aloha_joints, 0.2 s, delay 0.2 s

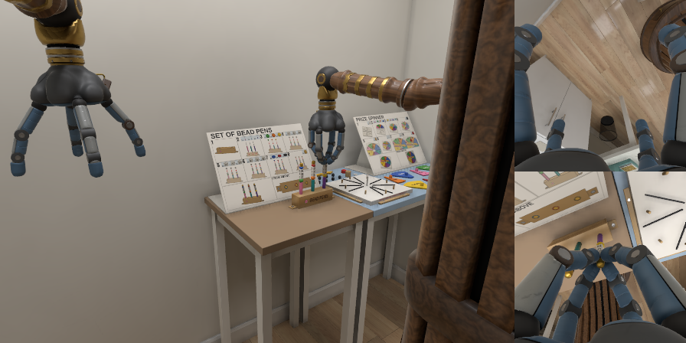R joints 33 14 -50 92 10 -100 169, 606 -160 959, 0 -1 -100, -87 -50 0, 11, tips 0 -15 179, 16 -1 179, 1 16 179, -15 1 179. L joints 107 61 -106 114 57 -89 117, 419 572 1090, 0 0 -100, 26 -97 0, 195, tips 0 110 179, 110 0 179, 0 -110 179, -110 0 179. Torso joints 658. Base. Camera -261 470 1225, 89 -37 -28, -39 -92 -2
[1.865, 1.063, -1.857, 1.992, 0.993, -1.545, 2.045, 1.00, 0.000, 0.110, 0.179, 0.110, 0.000, 0.179, 0.000, -0.110, 0.179, -0.110, 0.000, 0.179, 0.568, 0.241, -0.873, 1.599, 0.183, -1.753, 2.942, 0.06, 0.000, -0.015, 0.179, 0.016, -0.001, 0.179, 0.001, 0.016, 0.179, -0.015, 0.001, 0.179, 0.658, 0.000, 0.000, 0.000]

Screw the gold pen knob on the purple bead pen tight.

[1.865, 1.063, -1.857, 1.992, 0.993, -1.545, 2.045, 1.00, 0.000, 0.110, 0.179, 0.110, 0.000, 0.179, 0.000, -0.110, 0.179, -0.110, 0.000, 0.179, 0.567, 0.242, -0.873, 1.599, 0.184, -1.754, 2.943, 0.12, 0.000, -0.021, 0.179, 0.021, 0.000, 0.179, 0.000, 0.022, 0.179, -0.020, 0.001, 0.179, 0.658, 0.000, 0.000, 0.000]
